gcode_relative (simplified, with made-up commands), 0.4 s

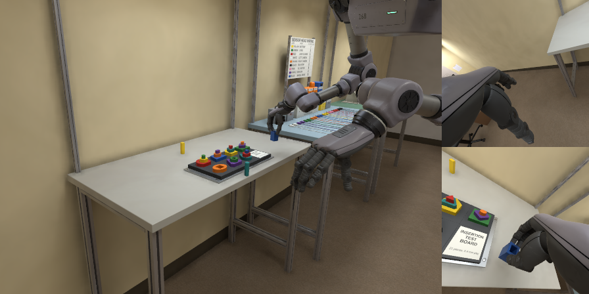R 196 -404 974, 0 0 -100, 23 -97 0, 21, tips 15 29 124, 22 65 125, 5 65 125, -12 43 56, -28 40 52. L 493 357 1074, 12 3 -99, -98 18 -11, 96, tips 15 12 123, 26 -105 124, 5 -106 125, -16 -106 122, -40 -102 103. Base. Camera 885 846 1340, -30 -90 -31, -95 31 2

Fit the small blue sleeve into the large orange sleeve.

T1 G91 G1 X79.2 Y40.0 Z-0.7 A-0.4 B-0.2 C26.2 S6.3
